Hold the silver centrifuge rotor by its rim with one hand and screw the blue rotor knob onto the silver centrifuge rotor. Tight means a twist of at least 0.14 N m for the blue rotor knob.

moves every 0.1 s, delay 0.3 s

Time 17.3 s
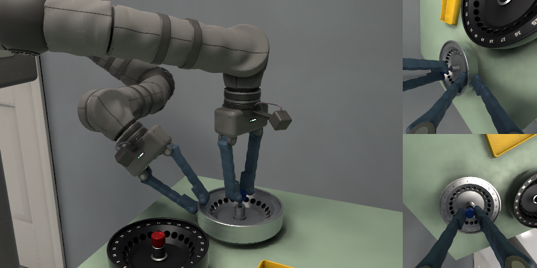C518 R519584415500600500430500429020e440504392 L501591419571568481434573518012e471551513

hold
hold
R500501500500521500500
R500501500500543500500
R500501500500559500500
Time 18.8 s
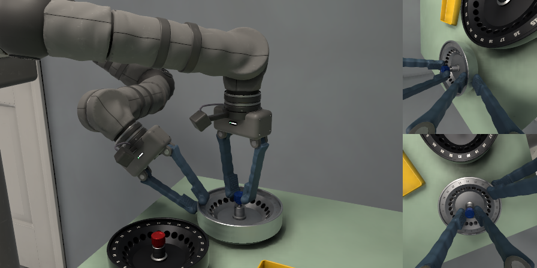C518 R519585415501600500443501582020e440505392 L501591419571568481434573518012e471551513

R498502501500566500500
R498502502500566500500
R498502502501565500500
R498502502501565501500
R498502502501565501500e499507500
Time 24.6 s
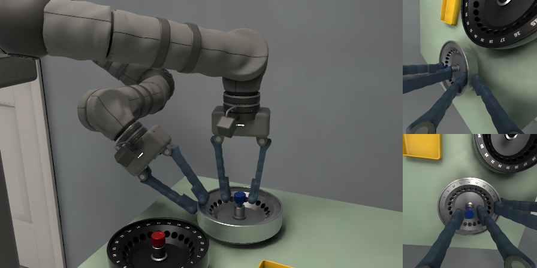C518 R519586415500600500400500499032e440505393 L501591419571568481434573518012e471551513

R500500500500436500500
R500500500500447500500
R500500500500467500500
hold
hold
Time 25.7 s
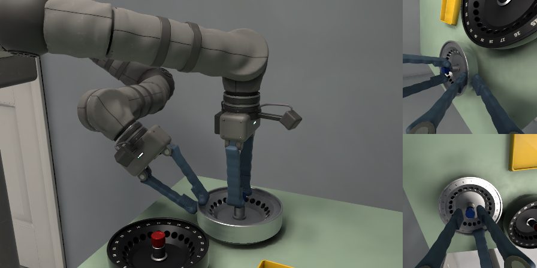C518 R519586415500600500461500408032e440504392 L501591419571568481434573518012e471551513

R501500500
hold
R501500500500513500500
R501500500500535500500
R501500500500555500500
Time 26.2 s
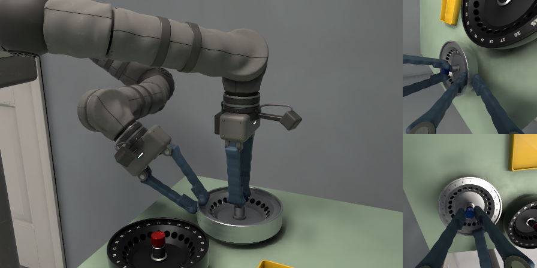C518 R518586415500600500461500408020e440504393 L501591419571568481434573518012e471551513

R501500500500565500500
R500500500500568500500
R500500500500569500500
R500500500500570500500
R500500500500570500500
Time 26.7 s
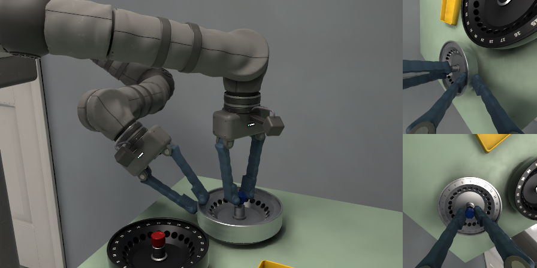C518 R519586415500600500409500458020e440505393 L501591419571568481434573518012e471551513

R499500500500569500500
R499500500500569500500
R499500500500569500500
R499500500500570501500
R498501500500570501500
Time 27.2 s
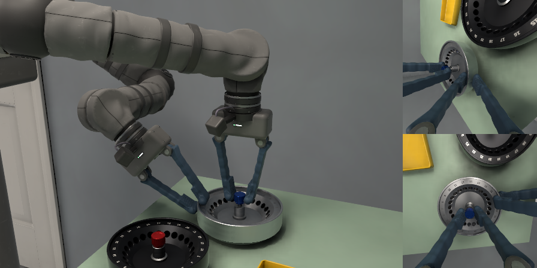C518 R519586415501600500418501557020e440505393 L501591419571568481434573518012e471551513

R498501500500570500500
R498501501500569500500e499505497
R498501501500569500500 L500503500500500500500
R498501501500569501500
R498501501500570501500
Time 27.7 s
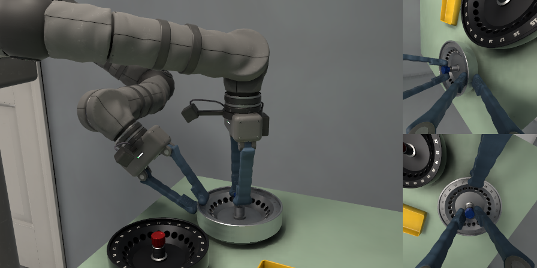C518 R519586415501600500508500600020e439506392 L501591419571568481434573518012e471551513

R498501502500570501500
R498501502500570501500
R499501502500569501500
R499501502500569500500
R499500502500569500500 L500503500
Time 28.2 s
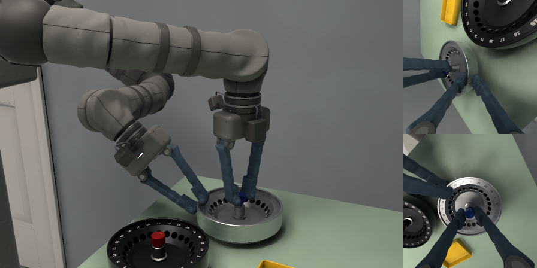C518 R519586414500600500590500543020e439508392 L501591419571568481434573517012e471551513

R499500503500569500500
R500500503501569500500
R500500503501569500500
R500500502501570500500
R500500502500570500500 L500503500
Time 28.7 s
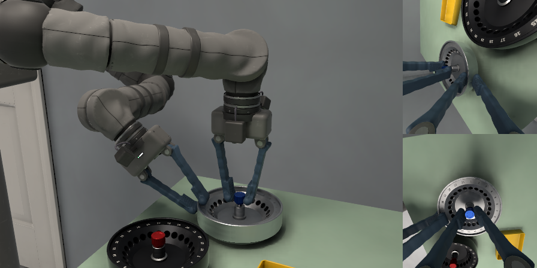C518 R519586414500600499583499444020e439509392 L501591419571568481434573517012e471551513

R501500502500557500500
R501500502500534500500
R501500501
R501500501500504500500
hold
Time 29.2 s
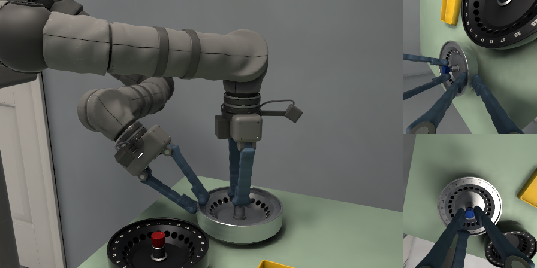C518 R518586415500600500508500400020e439510392 L501591419571568482434573517012e471551513

hold
R501500501500499499512
hold
hold
hold
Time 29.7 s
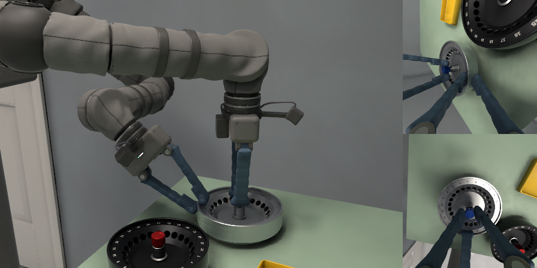C518 R518586415500600500503500400020e439510392 L501591419571568482434573517012e471551513

R500500500500496500500
R500500500500477500500
R500500500500455500500
R500500500500439500500
R500500500500432501500
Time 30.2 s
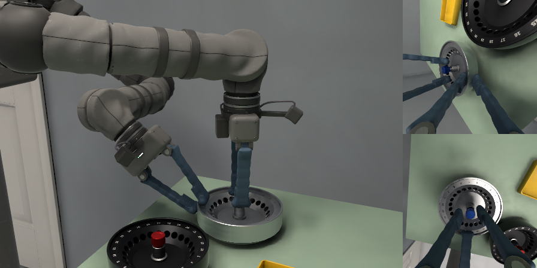C518 R519586415500600500512500401032e439510392 L501591419571568482434573518012e471551513

R500500500500431501500
R500500500500431500500e500500501
R500500499500431500500
R500500499500430500500
R500500500500430500500
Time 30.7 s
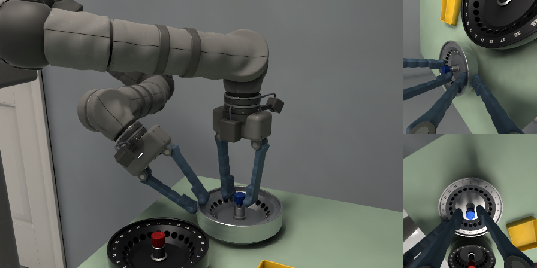C518 R519586415500600500589500454032e439508393 L501591419571568481434573518012e471551513

R500500500500430500500
R500500500500431500500
R500500500500431500500
R500500501500431500500
R501500500500431500500
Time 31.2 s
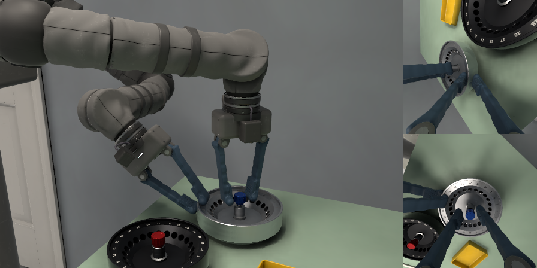C518 R519586415500600500584500554032e439507392 L501591419571568481434573518012e471551513

R501500500500431500500
R501500499500431500500
R500500500500430500500
R500500500500430500500
R500501500500430500500
